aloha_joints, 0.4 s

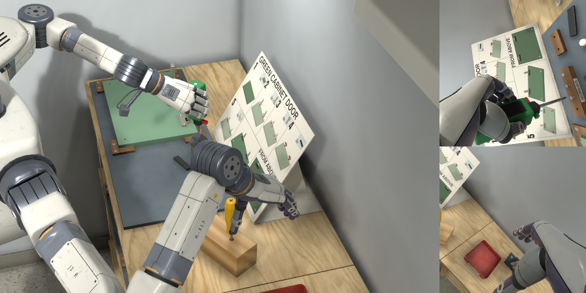R joints 9 83 27 115 84 -92 22, 436 -449 345, 0 0 -100, 100 0 0, 96, tips 15 -12 123, 21 106 124, 4 106 125, -13 107 122, -28 104 102. L joints 91 49 -98 115 40 -45 0, 613 133 193, 69 25 -68, -31 95 4, 36, tips 18 -20 124, 19 -72 126, 4 -70 125, -12 -68 122, -28 -66 109. Torso joints 700. Base. Camera -156 -1297 1328, 40 68 -61, 86 -51 0
[1.587, 0.855, -1.716, 2.006, 0.690, -0.791, -0.003, 0.37, 0.018, -0.020, 0.124, 0.019, -0.072, 0.126, 0.004, -0.070, 0.125, -0.012, -0.068, 0.122, -0.028, -0.066, 0.109, 0.164, 1.444, 0.473, 2.011, 1.464, -1.608, 0.379, 1.00, 0.015, -0.012, 0.123, 0.021, 0.106, 0.124, 0.004, 0.106, 0.125, -0.013, 0.107, 0.122, -0.028, 0.104, 0.102, 0.700, 0.000, 0.000, 0.000]

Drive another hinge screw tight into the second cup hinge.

[1.500, 0.936, -1.676, 2.080, 0.518, -0.757, 0.106, 0.22, 0.018, -0.055, 0.112, 0.019, -0.052, 0.120, 0.004, -0.062, 0.123, -0.011, -0.064, 0.121, -0.028, -0.065, 0.109, 0.164, 1.441, 0.475, 2.011, 1.463, -1.611, 0.378, 1.00, 0.015, -0.012, 0.123, 0.021, 0.106, 0.124, 0.004, 0.106, 0.125, -0.013, 0.107, 0.122, -0.028, 0.104, 0.102, 0.700, 0.000, 0.000, 0.000]
